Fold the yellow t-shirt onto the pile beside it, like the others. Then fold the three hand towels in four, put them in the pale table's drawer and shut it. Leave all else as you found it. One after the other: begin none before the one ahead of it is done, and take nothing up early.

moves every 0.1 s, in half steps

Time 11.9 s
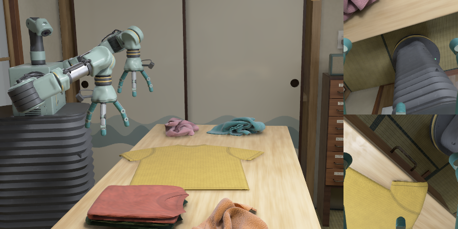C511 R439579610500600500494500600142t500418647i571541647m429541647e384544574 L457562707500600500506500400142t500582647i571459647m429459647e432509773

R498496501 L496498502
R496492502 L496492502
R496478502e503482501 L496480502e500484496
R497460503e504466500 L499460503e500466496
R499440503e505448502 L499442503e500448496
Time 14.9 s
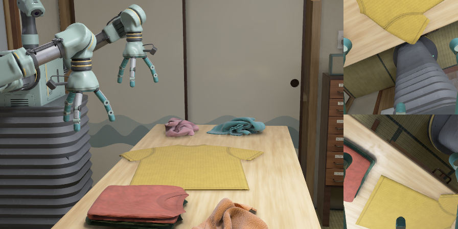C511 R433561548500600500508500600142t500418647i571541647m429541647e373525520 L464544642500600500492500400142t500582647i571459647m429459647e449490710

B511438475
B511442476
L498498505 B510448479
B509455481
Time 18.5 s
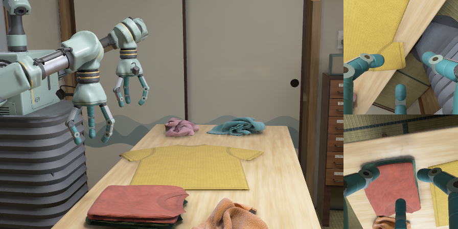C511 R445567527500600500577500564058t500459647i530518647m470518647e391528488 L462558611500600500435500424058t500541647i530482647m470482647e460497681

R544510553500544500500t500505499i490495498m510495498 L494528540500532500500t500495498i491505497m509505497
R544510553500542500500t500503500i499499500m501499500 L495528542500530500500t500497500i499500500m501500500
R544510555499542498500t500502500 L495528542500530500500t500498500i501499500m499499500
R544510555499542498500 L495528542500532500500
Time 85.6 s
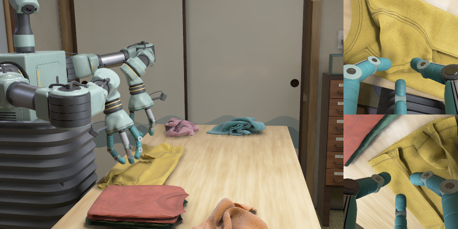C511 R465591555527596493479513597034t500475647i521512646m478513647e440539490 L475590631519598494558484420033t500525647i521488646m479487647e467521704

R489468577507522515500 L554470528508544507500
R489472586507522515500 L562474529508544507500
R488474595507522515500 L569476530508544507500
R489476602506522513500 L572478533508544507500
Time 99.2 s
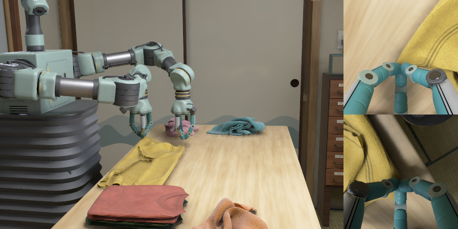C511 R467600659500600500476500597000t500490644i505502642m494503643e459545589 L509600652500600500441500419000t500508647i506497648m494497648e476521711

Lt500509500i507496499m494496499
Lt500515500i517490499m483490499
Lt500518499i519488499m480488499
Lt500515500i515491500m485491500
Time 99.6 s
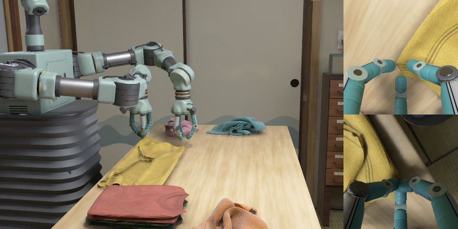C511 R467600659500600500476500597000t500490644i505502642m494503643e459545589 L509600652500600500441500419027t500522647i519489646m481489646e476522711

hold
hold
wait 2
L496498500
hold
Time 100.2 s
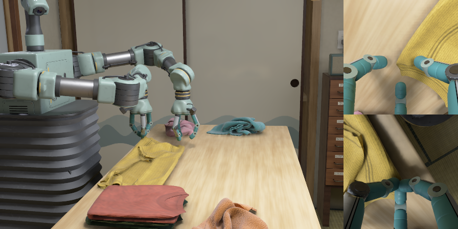C511 R467600659500600500476500597000t500490644i505502642m494503643e459545589 L508600652500600500441500419045t500530647i527484647m474485646e476522711

hold
L496500500
hold
L496500500
L496500500
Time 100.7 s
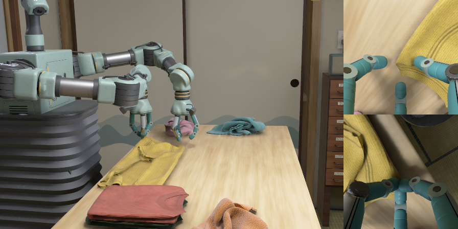C511 R467600659500600500476500597000t500490644i505502642m494503643e459545589 L508601652500600500441500419045t500530647i527484647m474485646e476522712

L496500500
L496502500
L496510500
L494520501
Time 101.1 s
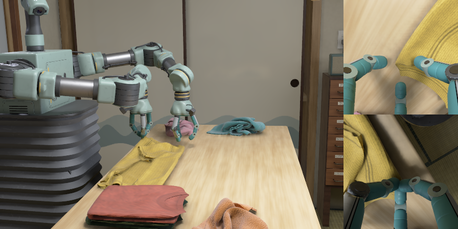C511 R467600659500600500476500597000t500490644i505502642m494503643e459545589 L508602652500600500441500419045t500530647i527484647m474485646e476522712

L494526501
L495524498
L497516497
hold
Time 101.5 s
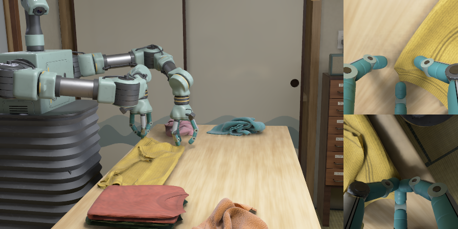C511 R467600659500600500476500597000t500490644i505502642m494503643e459545589 L507606652500600500441500419045t500530647i527484647m474485646e476525712

hold
hold
hold
L498504501
L500514500
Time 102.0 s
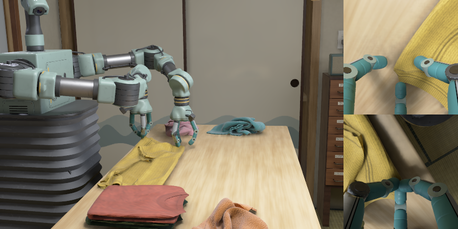C511 R467600659500600500476500597000t500490644i505502642m494503643e459545589 L507607652500600500441500419045t500530647i527484647m474485646e476525712

L503520501
L502516499
L499510498
L497506499
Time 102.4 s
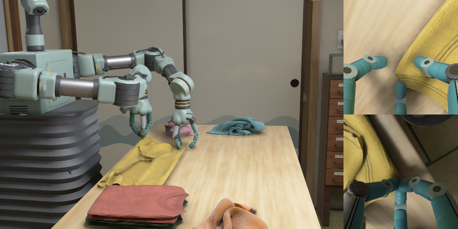C511 R467600659500600500476500597000t500490644i505502642m494503643e459545589 L508610653500600500441500419045t500531647i527484647m474485646e477527711

L497506499
Lt500501500
L497504499
hold
Lt500502500
Lt500501500i499501500
Lt500498500i496503499m504503499
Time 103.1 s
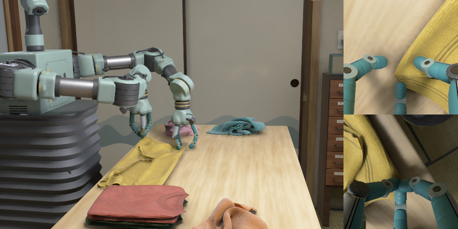C511 R467600659500600500476500597000t500490644i505502642m494503643e459545589 L508610652500600499441499419045t500530646i527485647m474485646e477528711

Lt500491498i488507496m512507496
Lt500485495i482510492m519511492
L498504501t500485495i483510492m517510492
Lt500487495i486508493m514508493
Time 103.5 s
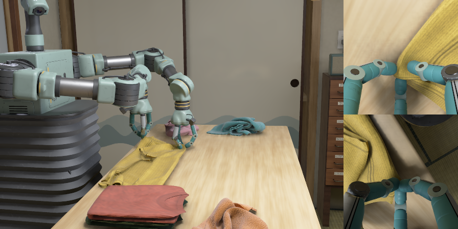C511 R467600659500600500476500597000t500490644i505502642m494503643e459545589 L508611652500600499441499419011t500517642i510494640m490494640e477528711

Lt500494499i494503499m506503499
L497500499t500499502i500499503m501500502
Lt500501502i503498503m498498502
L497502499t500502502i503498503m498498502
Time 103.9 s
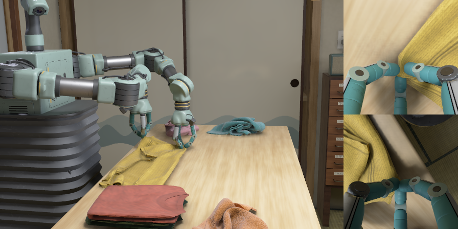C511 R467600659500600500476500597000t500490644i505502642m494503643e459545589 L508611652500600499441500419009t500514643i510495642m490494642e477528711

Lt500502502i504498502m497499502
Lt500503503i504498503m497499503
L497504499t500504503i503498502m496499502
Lt500505503i503498502m497499502
Lt500506502i504498501m496498501
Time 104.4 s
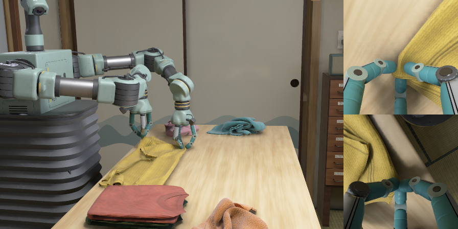C511 R467600659500600500476500597000t500490644i505502642m494503643e459545589 L508611652500600499441500419014t500514644i514492645m487492645e477528711

L497504499t500508503i505497501m495497502
Lt500508503m494497502
Lt500509504m494497502
L496504500t500507504i500500501m497498502
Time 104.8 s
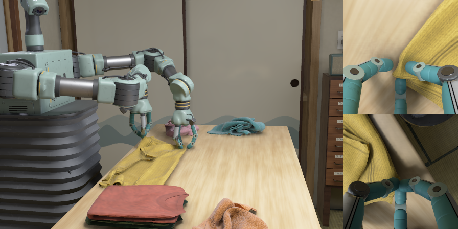C511 R467600659500600500476500597000t500490644i505502642m494503643e459545589 L508611652500600499441500419023t500517644i519489646m483490646e477528711

L496504500t500503502i497502499m501501500
L496504500t500498499i491505496m508505497
Lt500493497i486508493m513508493
L496502500t500495498i490505495m510506495
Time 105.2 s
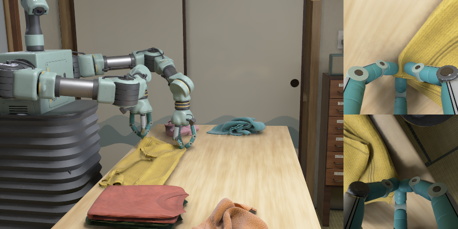C511 R467600659500600500476500597000t500490644i505502642m494503643e459545589 L508611652500600499441499419007t500513643i509495642m491495642e477528711

Lt500491496i488507493m513507493
L498502501t500488495i487507492m515508491
Lt500485492i483509488m518510487
Lt500485492i482509487m519510486
Lt500485492i481510487
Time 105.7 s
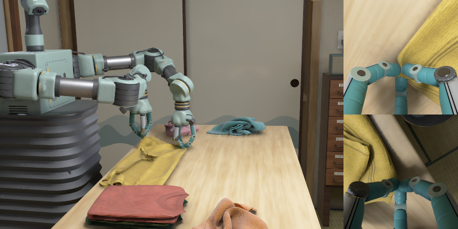C511 R467600659500600500476500597000t500490644i505502642m494503643e459545589 L508611652500600499441500419003t500511643i508497642m492496642e477528711

L498504501m520511486
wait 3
Lt500485491
L498502501
hold
hold
L497492499
L497484499
L499472498
L498464496i481510486
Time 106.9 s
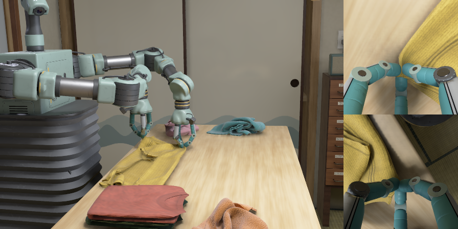C511 R467600659500600500476500597000t500490644i505502642m494503643e459545589 L508609652500600500441500419003t500511643i508497642m492496642e477527711

L498456495
L498454495
L498458496
L498466496
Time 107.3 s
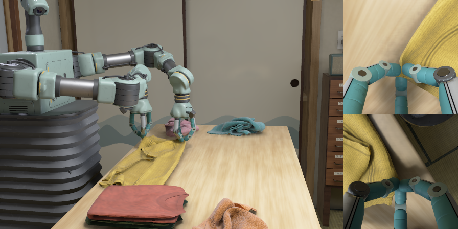C511 R467600659500600500476500597000t500490644i505502642m494503643e459545589 L508604652500600500441500419003t500511643i508497642m492496642e476523712

L497478497
hold
L497494499
hold
hold
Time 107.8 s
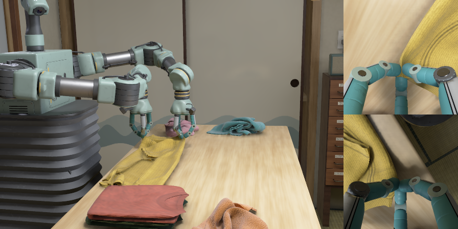C511 R467600659500600500476500597000t500490644i505502642m494503643e459545589 L508600652500600500441500419003t500511643i508497642m492496642e476521712

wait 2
R497490497 L496490495
R497484493 L497484493
R495472489 L495472489
R493464485 L493464485
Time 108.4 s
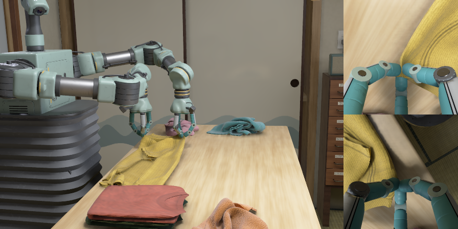C511 R466598658500600500476500597000t500490644i505502642m494503643e459544589 L508599651500600500441500419003t500511643i508497642m492496642e476520711

R492452482 L492452482
R493444479 L490444478
R491440475 L491438475
R490440474 L491436471
